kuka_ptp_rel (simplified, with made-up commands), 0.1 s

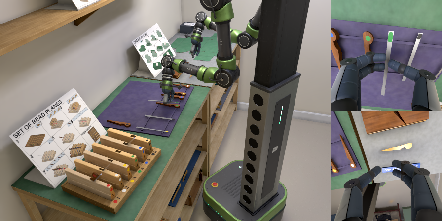R joints -11 17 91 43 -107 88, 553 -54 173, 11 5 -99, 41 -91 0, 24, tips 0 -21 145, 12 20 146, -12 20 146. L joints 18 -16 111 -38 -105 -80, 313 359 72, 2 -3 -100, -57 82 -3, 2, tips 0 10 127, 12 -9 130, -12 -9 130. Torso joints 830. Base. Camera -856 1172 972, 69 -46 -55, -60 -80 -8

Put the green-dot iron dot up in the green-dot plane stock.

R: PTP_REL {A1 0.00, A2 -0.04, A3 0.07, A4 0.00, A5 -0.01, A6 0.01}
R: GRIP(24.0)
L: GRIP(0.0)
